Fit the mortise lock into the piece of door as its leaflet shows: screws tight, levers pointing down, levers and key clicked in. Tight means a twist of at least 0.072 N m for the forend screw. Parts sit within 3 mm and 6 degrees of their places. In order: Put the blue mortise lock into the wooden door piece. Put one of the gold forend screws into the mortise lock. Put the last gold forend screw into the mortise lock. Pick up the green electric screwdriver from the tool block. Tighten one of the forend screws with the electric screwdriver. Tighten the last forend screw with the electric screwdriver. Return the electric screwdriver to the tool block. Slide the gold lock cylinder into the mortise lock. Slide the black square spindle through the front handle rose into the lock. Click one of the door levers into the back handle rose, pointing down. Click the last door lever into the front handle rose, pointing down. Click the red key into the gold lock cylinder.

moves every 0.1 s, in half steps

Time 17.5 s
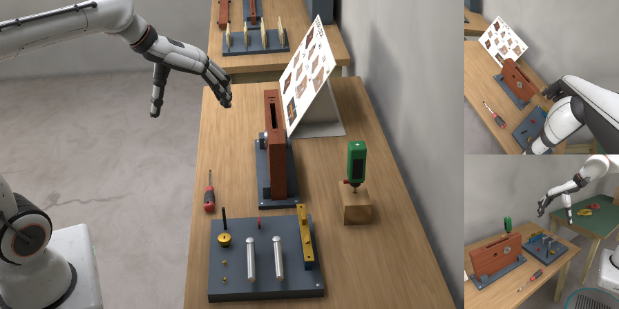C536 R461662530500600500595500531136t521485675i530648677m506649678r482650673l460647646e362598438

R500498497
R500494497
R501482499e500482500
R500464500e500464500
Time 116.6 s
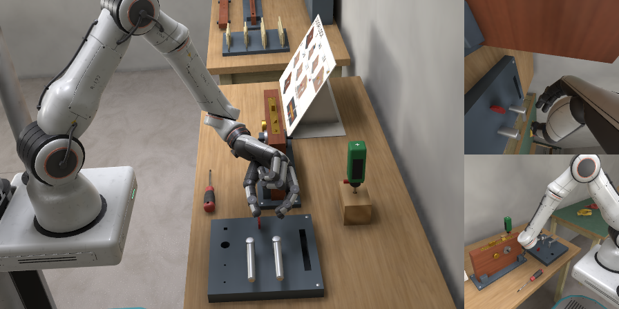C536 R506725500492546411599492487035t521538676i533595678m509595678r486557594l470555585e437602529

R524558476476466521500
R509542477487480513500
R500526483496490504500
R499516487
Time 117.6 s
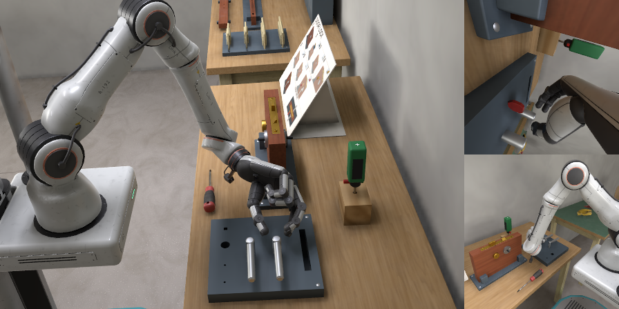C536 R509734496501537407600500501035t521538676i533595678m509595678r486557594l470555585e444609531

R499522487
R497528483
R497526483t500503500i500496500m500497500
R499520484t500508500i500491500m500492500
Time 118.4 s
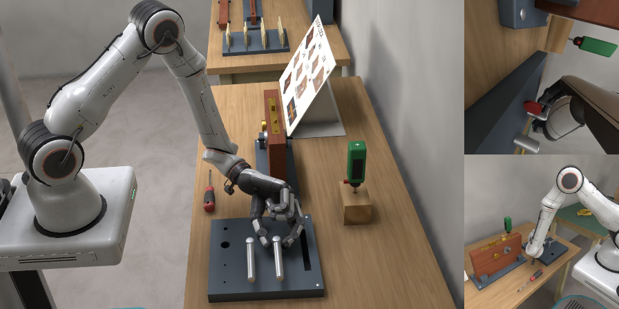C536 R509741491501538407600500501020t522544677i534586679m509587678r486557594l470555585e448614531

Rt500499500i500498499m500495500
Rt500501500i500496499m500499500
Rt501515496i499490497m500494497r500501498l500501498
Rt503530490i497483495m499488494r500500496l501500496
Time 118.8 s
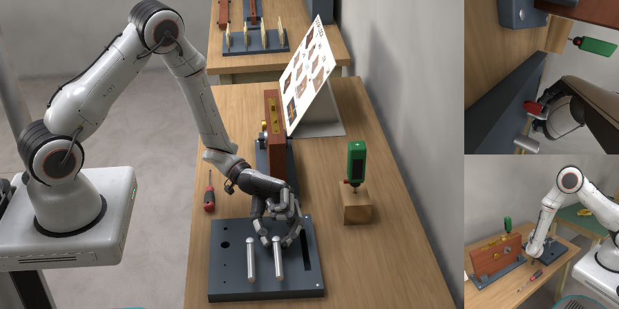C536 R509741492501538407600500501017t522546677i534584679m509584678r486557593l470556584e448614531

R497496497t504540483i496479491m499483491r500500496l501501496
R497480497t504539484r500500496l501501496
R497462497i495477491m499482491r500500496l501501496
R497458500r500500496
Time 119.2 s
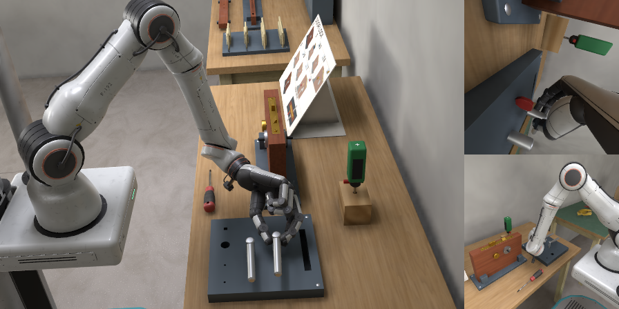C536 R509736491501538408600499501015t522548676i534584679m510584678r486557587l470557578e446611530

R499458501500500503500r500501496l500501497
R504454510506492509500r500501496l500501497
R510444524515484516500
R520434548524476524500r499501496l500501497
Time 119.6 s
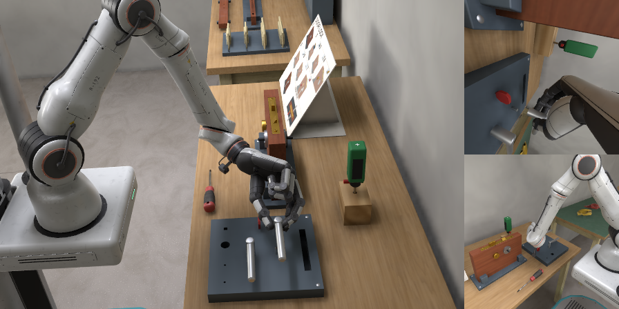C536 R511726496505545411599508510015t522548676i534584679m510584677r486558583l470558575e438600524

R529430569528470528500
R539432588531468531500
R545438596532468533500r500502498l500501499
R548448594532470530500
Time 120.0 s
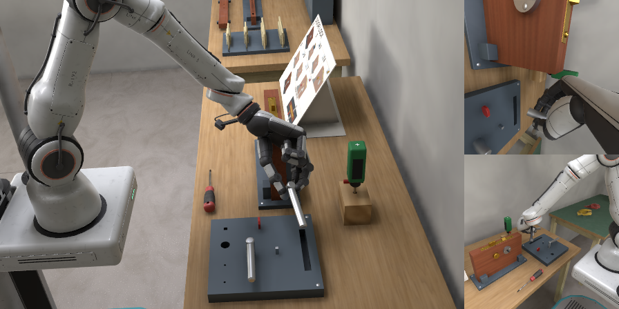C536 R520714515512565425589526537015t522548676i534584679m510584677r486559580l469559573e424587513

R544460584531472526500
R539470574528476523500
R535476567524478521500
R534482562523478520500
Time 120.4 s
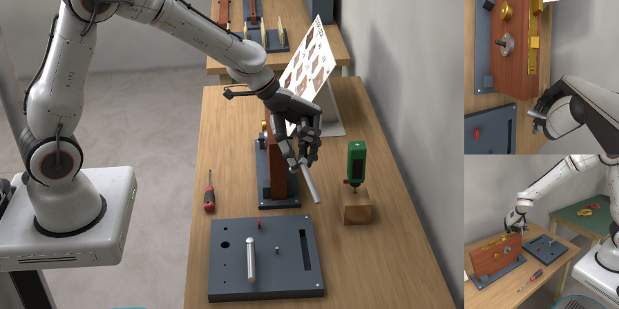C536 R528709532512579440576532557015t522548676i534584679m510584677r486560580l469559573e423586510

R532486558524480518500
R529490552521480518500
R531492551521480518500
R529496552523480520500
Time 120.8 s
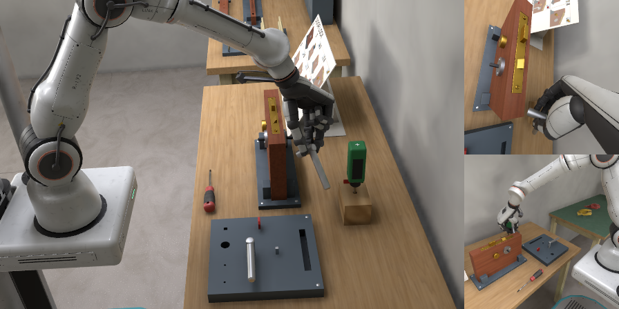C536 R534708545508588453561533572014t522548676i534584679m510584677r486560579l469559573e429589510

R531500557525478523500
R532506561528474526500
R535512567531470528500
R534518565532470530500
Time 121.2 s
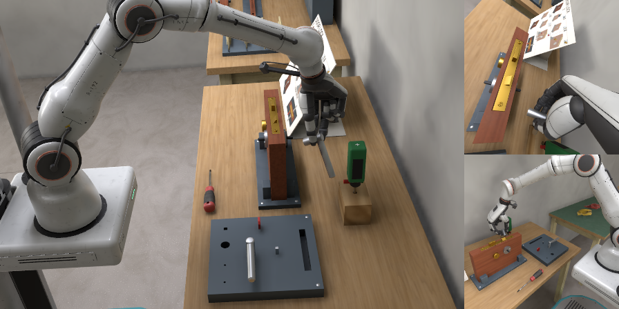C536 R540709558500595469542528586014t522548676i533584679m510584677r486560579l469559573e443599512

R527522555532472530500
R521524547531472528500
R513524538530474527500
R503526528528474526500
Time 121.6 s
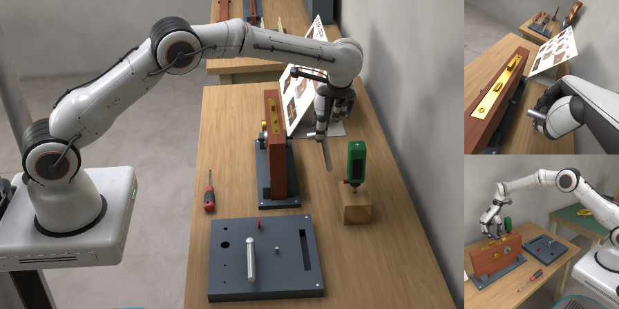C536 R545715570482598489514513598014t522548676i533584679m510584677r486560579l469559573e460618514

R497526523525476526500
R483518514521480521500
R469510506515486516500
R466502500510494510500
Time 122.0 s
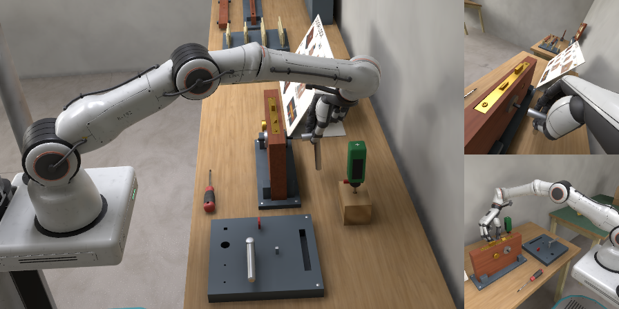C536 R541718574471596498500502600014t522548676i533584679m510584677r486560579l469559573e468634514

R473500498
R484498499
hold
hold
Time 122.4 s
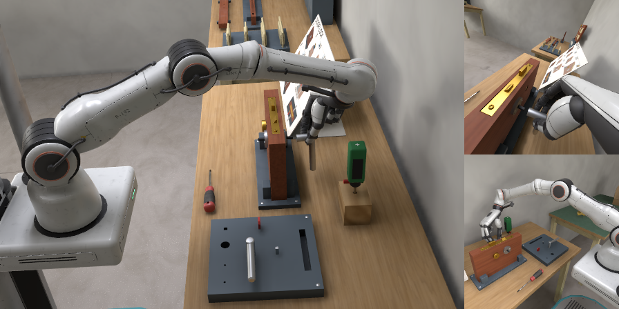C536 R538719574469595500500500600014t521548676i533584679m510584677r486560579l469559573e467631513

hold
hold
R493494496506502503500
R490492493508504506500
R490494493507502504500
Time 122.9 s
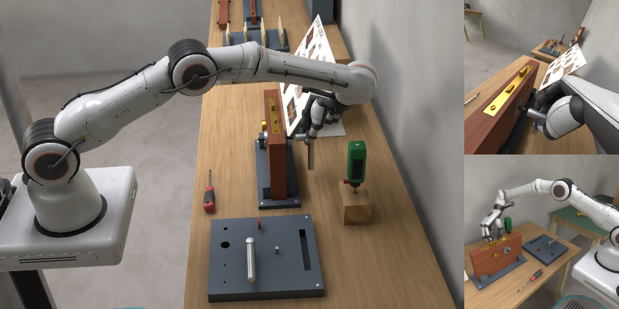C536 R537718574468595502501498600014t522548676i533584679m510584677r486560579l469559573e467631512

hold
hold
R496496499
hold
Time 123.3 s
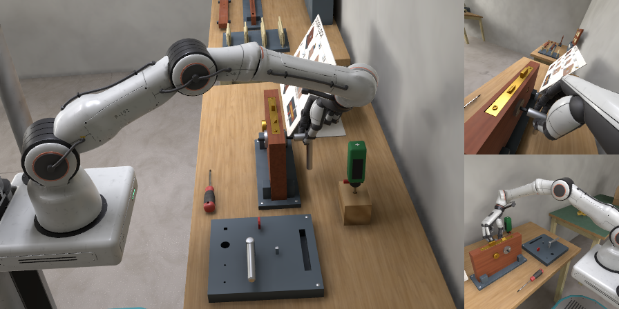C536 R536718573466594504501496600014t521548676i533584679m510584677r486560579l469559573e467630512

hold
Rt506537485r499501500
hold
hold
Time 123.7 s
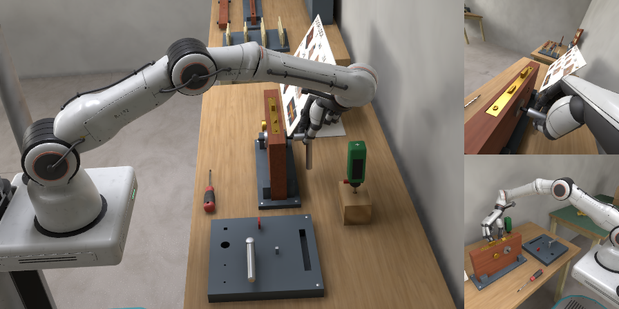C536 R536718573466594504501496600015t522547676i533584679m510583677r485560580l469559573e467630512

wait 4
R496496499
R496496499503500500500
R493496499
R490498499
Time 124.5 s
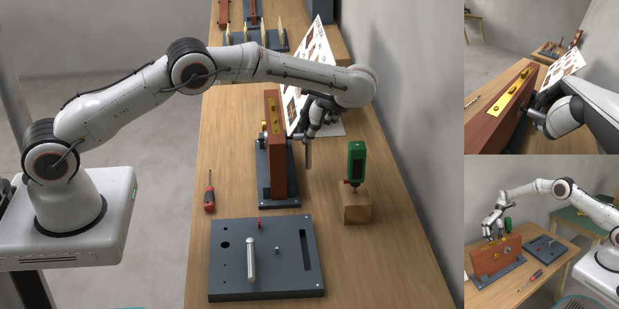C536 R535718574466594505501495600015t522547676i533584679m510583677r485561580l469559573e466629512

R489496500
R489496497
R489496497
R490496499
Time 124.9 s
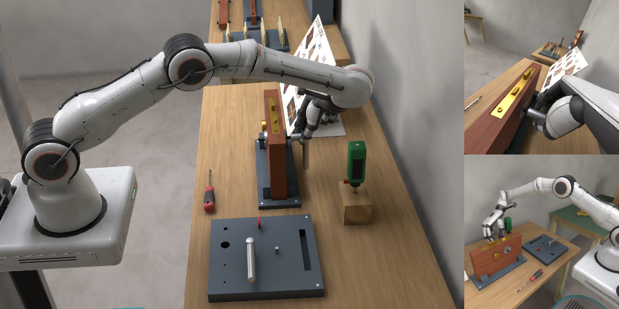C536 R533718574466594506501495600015t522547676i533584679m510583677r485561580l469559573e465627512

R490496499
R490496499
R489496497
R490496499
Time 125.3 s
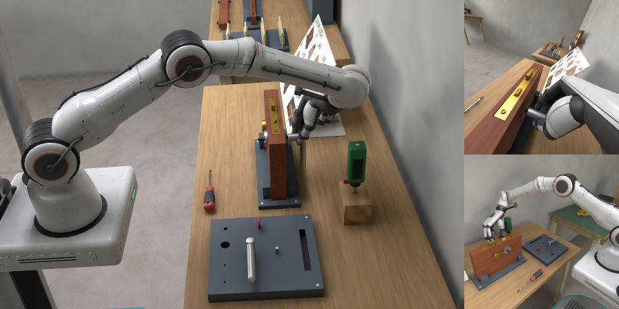C536 R531718574466594506501494600015t522547676i533584679m510583677r485561580l469559573e464625512

R492496497
R494498497
hold
hold
R490496499t506541482i496476490m497479490
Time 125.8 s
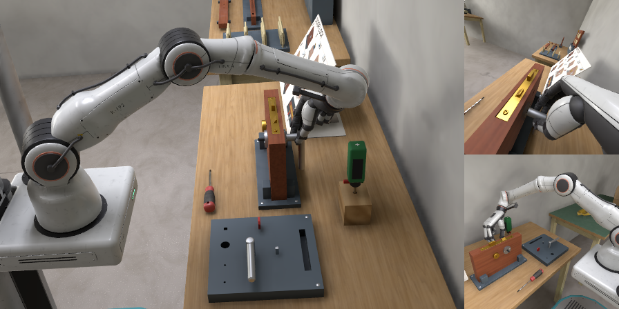C536 R531718574466594506501495600015t522547676i533584679m510583677r485561580l469559573e464624512

R482496499t506542482i496475490
R476496498
R470498498
Rt507543481
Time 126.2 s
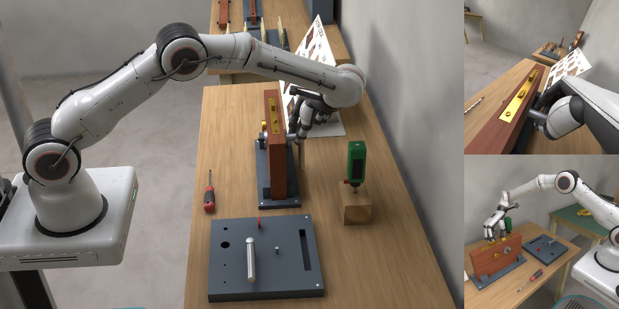C536 R529718574468595506501494600014t518548676i534583679m506584678r485561580l469559573e462620511

hold
hold
R484500499t504523493i497487496m501489496
R493500499t501500500i500499500m500499500
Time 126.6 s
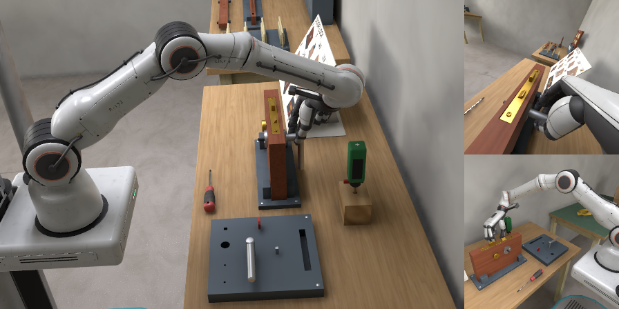C536 R529718574467594506502494600015t518547676i534583679m506584678r485561580l469559573e462620511

Rt500499500i500501500m500501500
Rt500499500i500502500m500502500
Rt501499499m500502499
R499498499t501499500i500503500m500503500
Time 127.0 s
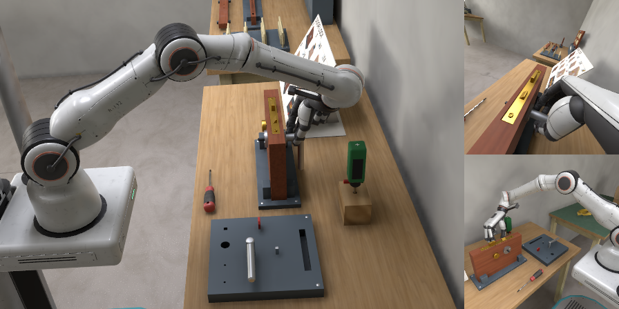C536 R528718574466594505501495600020t517544676i534586679m506586678r485561580l469559573e462621511

R504484499t503493500i500510499m500508500r500499502l501498503
R507470499t504491500i500510499m501508500r500497509l500498504
R508464497t503494500i500507499m502506500r500499507l501497508
R506466497499502499500t501499500r500499504l500499505
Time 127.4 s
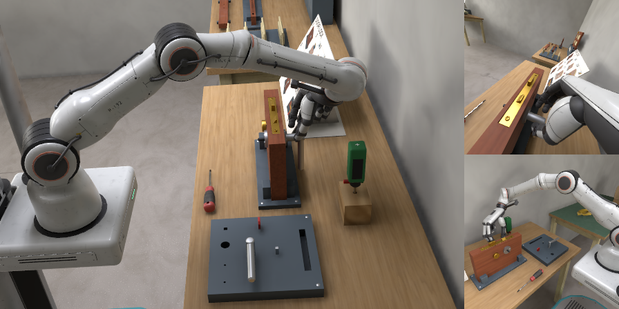C536 R529713574466594506501494600037t521536676i534595678m507594678r485558587l469557577e462621511

R501458490490510490500r500500503l501500504
R494448483479520482500m501501500r500500503l501500502
R485442470475526474500r500500503l501500502
R478444460473528473500r500500503l500500502
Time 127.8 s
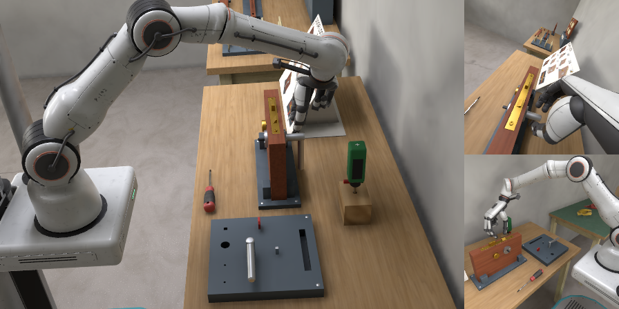C536 R530704570477597497514506599036t521538676i534596678m509595678r486558590l469556582e451606510

R473448453473528473500r500500503l500500502
R471452445469528472500
R463458435465530470500r500499502l501499501
R461470432466530469500l501499501
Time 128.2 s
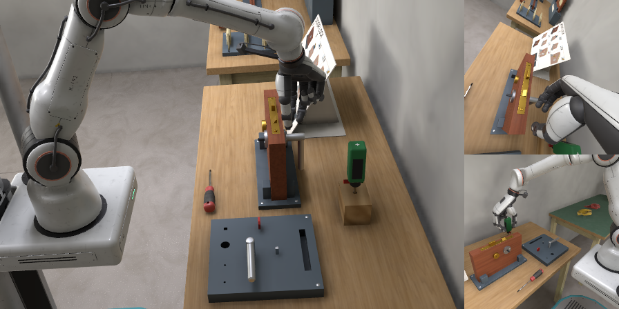C536 R523693555497597476543523587036t521538676i534596678m509595678r486558593l469556584e429588506

R461482435469528472500
R462492439470526476500
R466500443472524477500
R469508446473522479500
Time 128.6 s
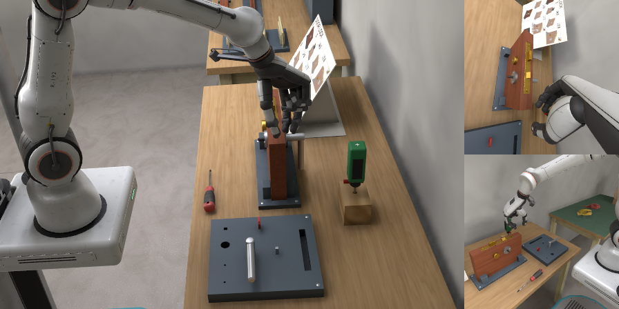C536 R517692543507591459562528573036t521538676i534596678m509595678r486557594l470555585e411580502

R469514449475520480500
R468520450476520482500
R469524449477520480500
R468532445475522480500
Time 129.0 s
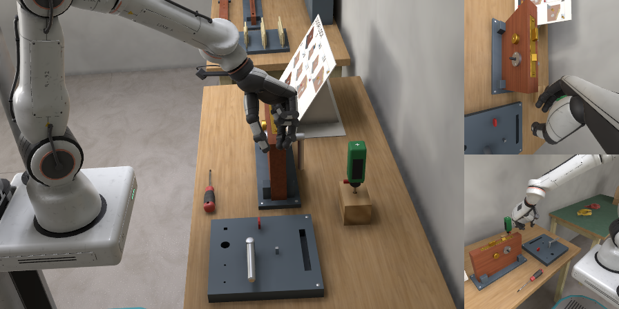C536 R510696530512581442578528556036t521538676i534596678m509595678r486557594l470555585e404578500

R466540443473522479500
R463552438470526476500
R459564431468528473500
R461572432466530472500
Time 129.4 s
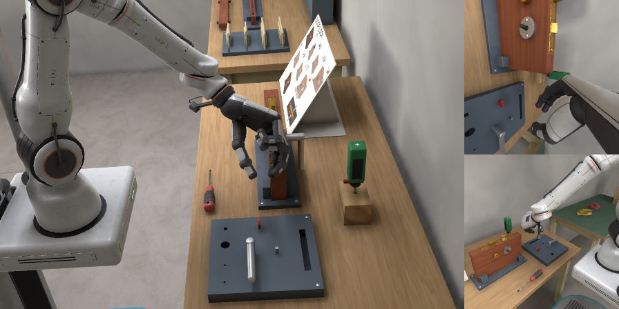C536 R502707515511565425592522533036t521538676i534596678m509595678r486557594l470555585e407580505

R463578435466530472500
R466580440468528473500
R469576446469524474500
R475572455470524476500
